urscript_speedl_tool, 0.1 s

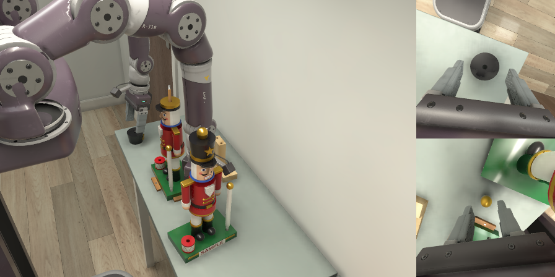R -13 722 729, 0 100 -1, -41 -1 -91, 42. L -245 708 1053, -17 98 -11, -56 0 83, 76. Base. Camera 780, 1 59 81, 100 -1 0

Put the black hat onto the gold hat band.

speedl(in_tool([0.000, 0.000, 0.000, 0.00, 0.00, 0.00]), a=5) # right
rq_move(140) # right
speedl(in_tool([0.000, 0.000, 0.000, 0.01, -0.02, 0.00]), a=5) # left
rq_move(49) # left
set_base([0.000, 0.000, 0.00])
